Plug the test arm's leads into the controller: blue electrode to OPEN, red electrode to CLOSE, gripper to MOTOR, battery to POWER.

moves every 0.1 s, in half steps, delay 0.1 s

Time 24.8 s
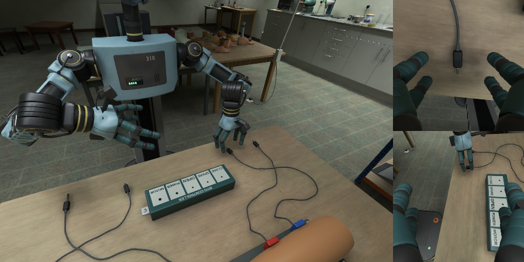C538 R465577355573548549552509415112t519434631i519566631m481566631r481434631e370589365 L537625390506599489414500449069t519542631i519456631m481456631r481544631e555596465

L514520475518502510500t500489500i500511500m500511500r500489500e500480460
L514524477512500508500t500488500i500512500m500512500r500488500e501480469
L512526481507500504500t500489500i500512500m500512500r500488500e500488479
L507518490t500494500i500511500m500511500r500489500
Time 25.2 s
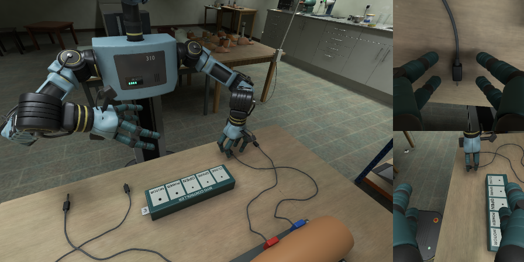C538 R465578355573548549552509415112t519434631i519566631m481566631r481434631e370589365 L539628386501600498414500449046t519530632i519467632m481467632r481533632e555593459

L504508495t500496499i500506499m500506499r500494499
Lt500496499i500505499m500505499r500495499
Lt500499500i500502500m500502500r500498500
L499500502500500500500i500501500m500501500r500499500
hold
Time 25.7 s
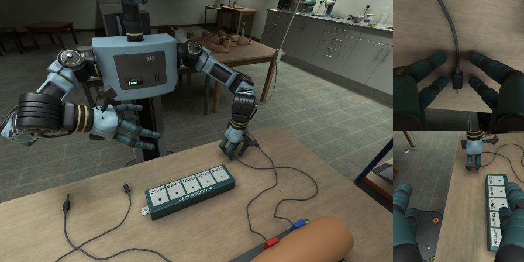C538 R465578355573548549552509415112t519434631i519566631m481566631r481434631e370589365 L540631384500600500414500449028t519522631i519478631m481478631r481522631e555593458

L499502502
L501504504
L501508504
L501510504
L499512502
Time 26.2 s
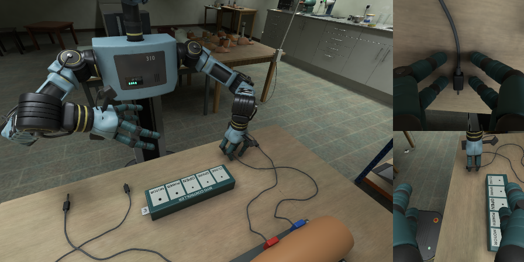C538 R465577355573548549552509415112t519434631i519566631m481566631r481434631e370589365 L540631385500600500414500449028t519522631i519478631m481478631r481522631e555593458

L499498502
hold
hold
hold
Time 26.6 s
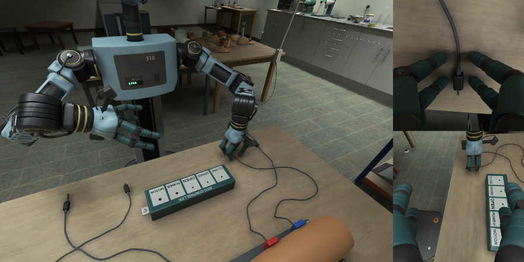C538 R465578354573548549552509415112t519434631i519566631m481566631r481434631e370589365 L540631385500600500414500449028t519522631i519478631m481478631r481522631e555593458

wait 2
Lt500494500i500505500m500505500r500495500
hold
Lt500494500i500505500m500505500r500495500
Lt500494500i500505500m500505500r500495500
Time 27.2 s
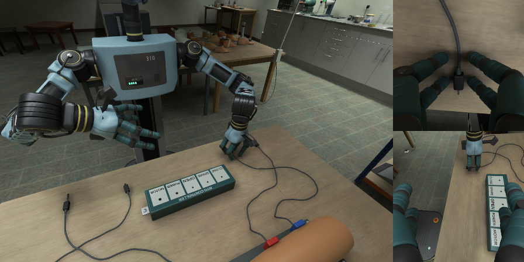C538 R465578355573548549552509415112t519434631i519566631m481566631r481434631e370589365 L540631385500600500414500449021t519518631i519481631m481481631r481519631e555593458

Lt500494500i500505500m500505500r500495500
Lt500494500i500505500m500505500r500495500
Lt500494500i500505500m500505500r500495500
Lt500494500i500505500m500500499r500500499
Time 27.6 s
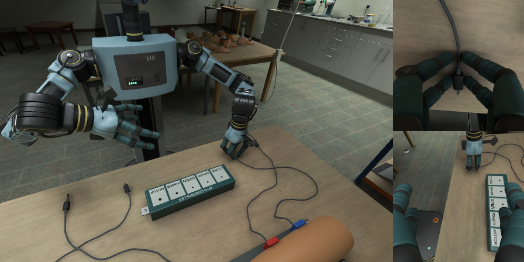C538 R465578355573548549552509415112t519434631i519566631m481566631r481434631e370589365 L540631385500600500414500449008t519511631i519487631m481486631r481515631e555593458

Lt500495500i500505500m500500499r500500499
Lt500494499i500505500
Lt500494500i500505500
Lt500494499i500506499
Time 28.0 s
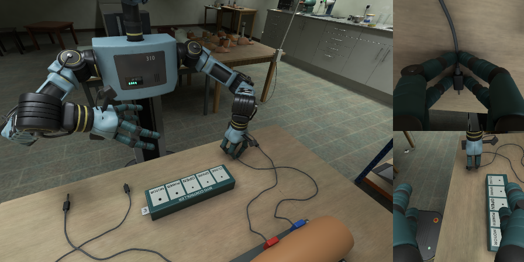C538 R465578355573548549552509415112t519434631i519566631m481566631r481434631e370589365 L540631385500600500414500449000t519506632i519491632m481485631r481515631e555593458

Li500507499
L499502502t500496498i500508498m500500501
Lt500489495i500514493m500510496r500490496
Lt500476486i500532479m500530484r500471484
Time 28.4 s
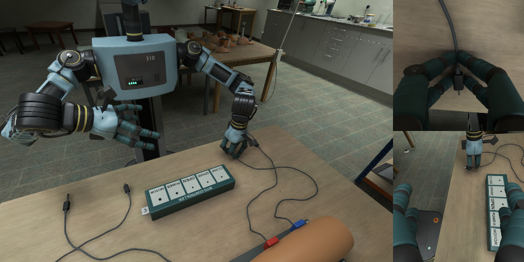C538 R465578355573548549552509415112t519434631i519566631m481566631r481434631e370589365 L540631385500600500414500449000t519505633i519491633m481485631r481515631e555593458

Lt500466474i500545460m500543467r500458468
Lt500465472i500547455m500544463r500456464
hold
hold
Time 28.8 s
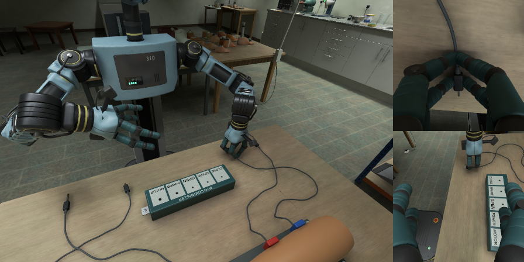C538 R465578355573548549552509415112t519434631i519566631m481566631r481434631e370589365 L540631385500600500414500449000t519501631i519492632m481488630r481512630e555593458

L491476495497502497500t500468474
L483454488491502495500e508476488
L464442474478502489500e507472483
L447444462468504483500
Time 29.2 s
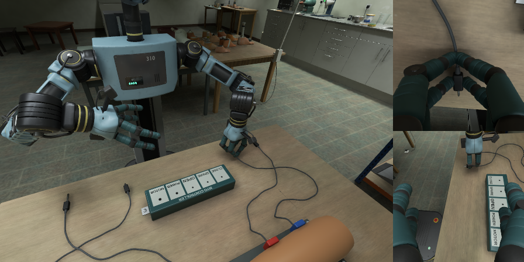C538 R465578355573548549552509415112t519434631i519566631m481566631r481434631e370589365 L538627383502600497414500450000t519501631i519492632m481488630r481512630e555592457

L435450454460504479500
L432452451459504477500
L432456451457504476500
L433460453457504478500
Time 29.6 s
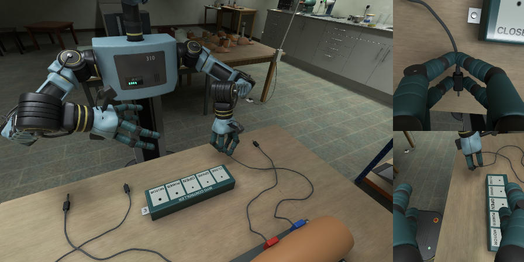C538 R465577355573548549552509415112t519434631i519566631m481566631r481434631e370589365 L530619376513597478413500451000t519501630i519492632m481488630r481512630e555590454

L438468457457506478500
L443478461456504480500
L448484465456504480500
L448488465456504480500
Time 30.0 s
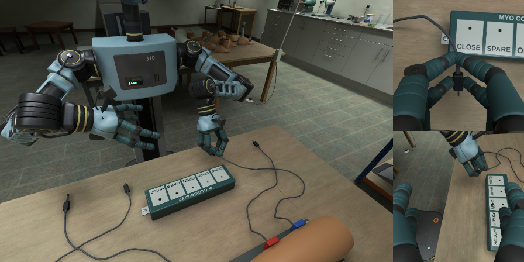C538 R465578355573548549552509415112t519434631i519566631m481566631r481434631e370589365 L518613366526584452411500454000t519501630i519492632m481488630r481512630e552592448

L450490465456504480500
L450490465454504479500e471536486
L450490465454504479500e459552489
L450490465454504479500e450564492
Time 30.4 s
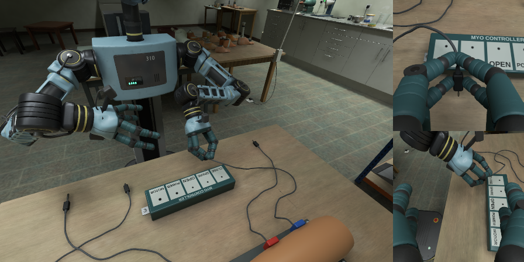C538 R465578355573548549552509415112t519434631i519566631m481566631r481434631e370589365 L510611360534565432411500455000t519501630i519492632m481488630r481512630e548596445

L450490465456504480500e444568497
L452490466455502477500e441566502
L453492464455502477500e437564505
L453494464455504477500e436560511
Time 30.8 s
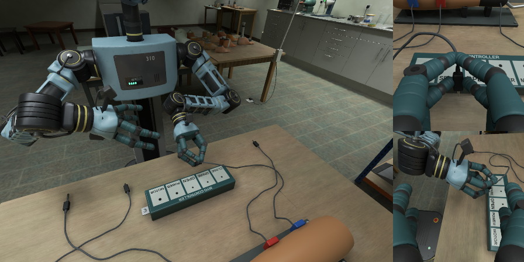C538 R465577355573548549552509415112t519434631i519566631m481566631r481434631e370589365 L502609353539541417410499457000t519501630i519492632m481488630r481512630e539606444

L467498458454504479500e440556517
L486504451456502480500e448548519
L503510451462502482500e459538518
L512512456468502483500e466528514
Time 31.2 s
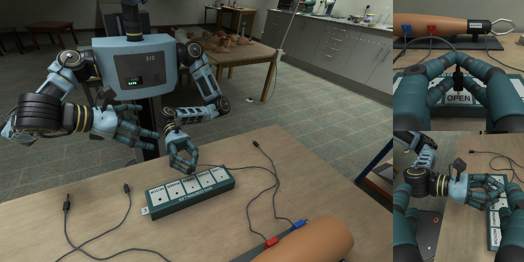C538 R465578355573548549552509415112t519434631i519566631m481566631r481434631e370589365 L497608345541514410409499458000t519501630i519492632m481488630r481512630e529616446

L511510472e480516510
hold
L505502497496500499500
hold
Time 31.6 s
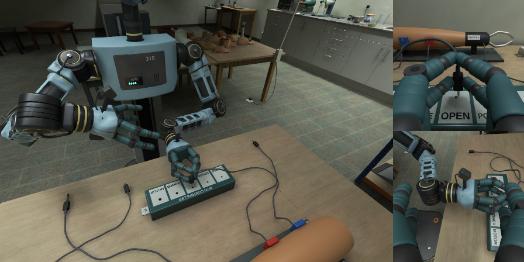C538 R465578354573548549552509415112t519434631i519566631m481566631r481434631e370589365 L499609340541501409409500459000t519501630i519492632m481488630r481512630e524620448

hold
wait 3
L503498503
hold
hold
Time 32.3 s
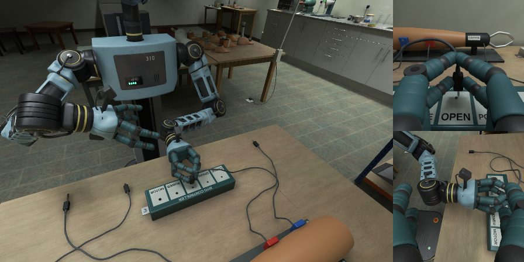C538 R465578354573548549552509415112t519434631i519566631m481566631r481434631e370589365 L499609340541501409409500459000t519501630i519492632m481488630r481512630e524620448

hold
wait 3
L502500501
L505502497e495504503
L508506496e490508505
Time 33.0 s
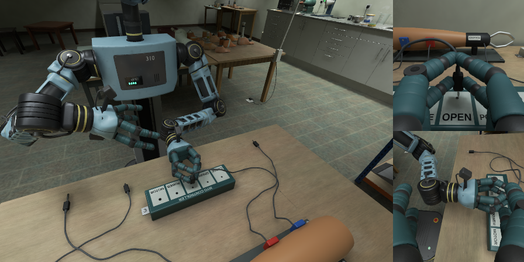C538 R465578355573548549552509415112t519434631i519566631m481566631r481434631e370589365 L499609339541501409409500459000t519501630i519492632m481488630r481512630e525620448

L507508498e487510508
L504512499e484512510
L501514503e484512512
L499512502e484512512
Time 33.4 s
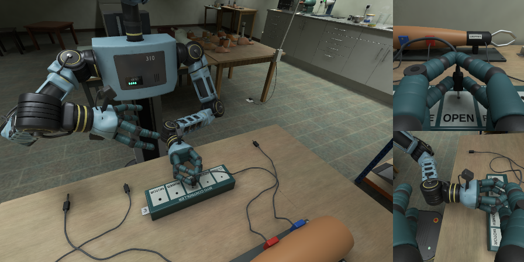C538 R465578354573548549552509415112t519434631i519566631m481566631r481434631e370589365 L500611339541501409409500459000t519501630i519492632m481488630r481512630e523621450

L499514504e482512511
L499512504e482512511
L498514506e481512513
L498516506e481512513
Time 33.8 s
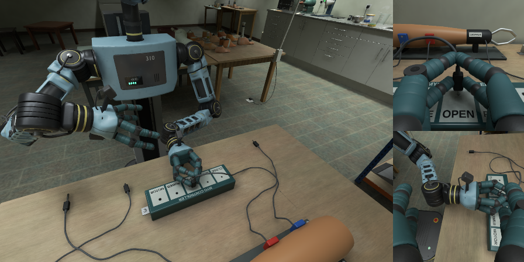C538 R465577355573548549552508415112t519434631i519566631m481566631r481434631e370589365 L500613339541501409409500459000t519501630i519492632m481488630r481512630e520623452

L499520504e481512513
L499520502e481512513
L499522502e481512513
L501524503e481512513
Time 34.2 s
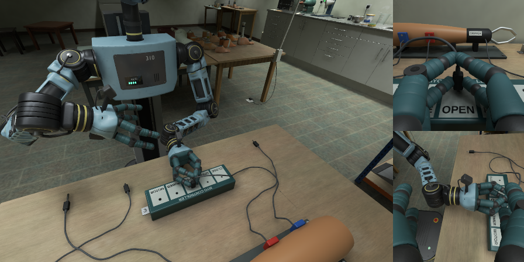C538 R465577355573548549552508415112t519434631i519566631m481566631r481434631e370589365 L500614339541500409409500459000t519501630i519492632m481488630r481511630e517625454

L501526503e481510513
L501526503e482510511
L502528501
L502534501
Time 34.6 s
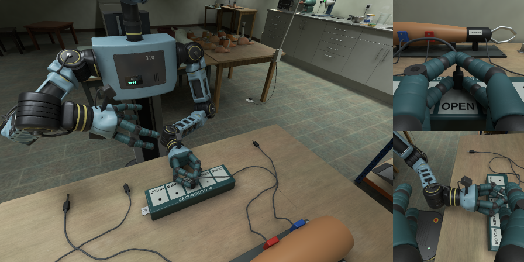C538 R465577355573548549552508415112t519434631i519566631m481566631r481434631e370589365 L500616340541499409409500459000t519501630i519492632m481488630r481512630e514627456

L502500501502500501500
hold
hold
L502500501
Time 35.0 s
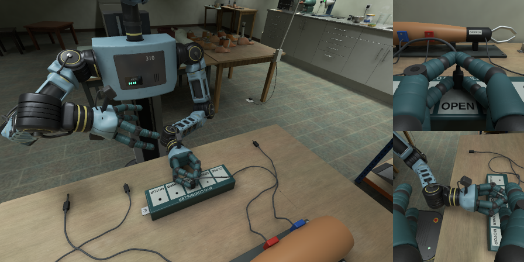C538 R465578354573548549552509415112t519434631i519566631m481566631r481434631e370589365 L500616339541499409409500459000t519501630i519492632m481488630r481511630e513627456

hold
hold
L502498501502500501500
L502496501
hold
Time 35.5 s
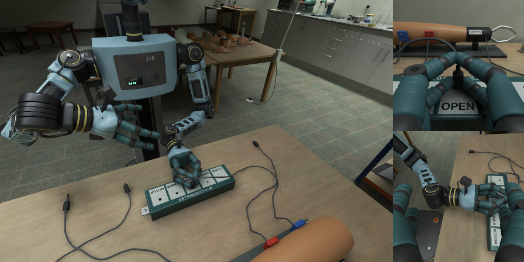C538 R465577355573548549552509415112t519434631i519566631m481566631r481434631e370589365 L500616339541500409409500459000t519501630i519492632m481488630r481512630e513627456

hold
L501496503
hold
hold
Lt500469475i500546457m500543464r500458465
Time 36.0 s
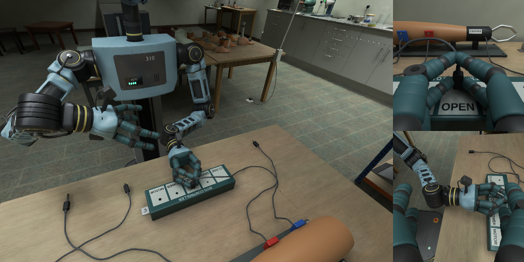C538 R465578354573548549552509415112t519434631i519566631m481566631r481434631e370589365 L500616339541500409409501459000t519501630i519492632m481488630r481512630e513627456

L501498503t500479484i500536471m500534476r500467477
Lt500502496i500510491m500512493r500489494
L500498506501500503500t500519501i500489499m500493501r500508501
L492492525509500505500t500521501i500485500m500490501r500510501e504500508
L487484548516500509500t500516502m500489501r500511501e504502520
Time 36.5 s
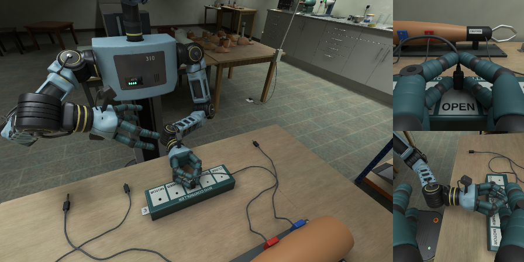C538 R465578354573548549552509415112t519434631i519566631m481566631r481434631e370589365 L500615340541501409409500459005t519512630i519490629m481485630r481515630e513627456

L502482568527498513500t500506501m500493501r500507501e511504531
L523482574536498518500m500498500r500502500e519502533
L546484573542500520500e529498528
L560488569544500520500r500499500e533492521
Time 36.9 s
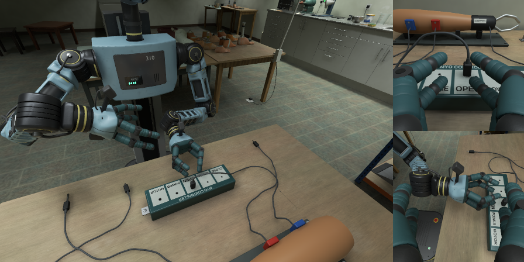C538 R465577355573548549552509415112t519434631i519566631m481566631r481434631e370589365 L501613350541519411409499458028t519522631i519478631m481477631r481523631e515628461

L567488565545500518500e536490513
L570488564546500519500e534486505
L570488564546500521500e533486496
L570488564546500521500e531484489
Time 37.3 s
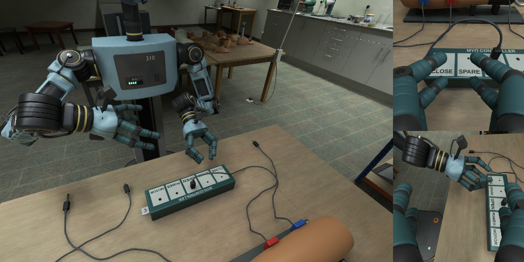C538 R465577355573548549552509415112t519434631i519566631m481566631r481434631e370589365 L512611361537545419409500459028t519522631i519478631m481477631r481522631e521626464

L572488565546500521500e528484484
L574490565545500518500e529482482
L582498572543500518500e530484497
L590506581539500517500e532486517
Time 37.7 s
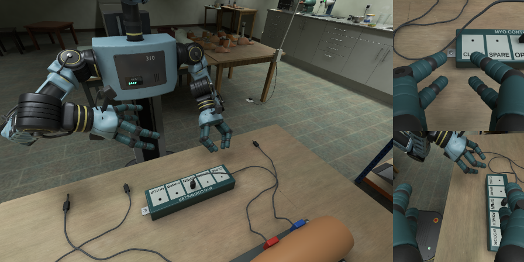C538 R465578355573548549552509415112t519434631i519566631m481566631r481434631e370589365 L524610372529568433409499459028t519522631i519478631m481477631r481522631e526624463

L598516588537500516500e532486538
L601522591534502513500e543480556
L603526592532502512500e562462574
L603526592532502512500e578442590
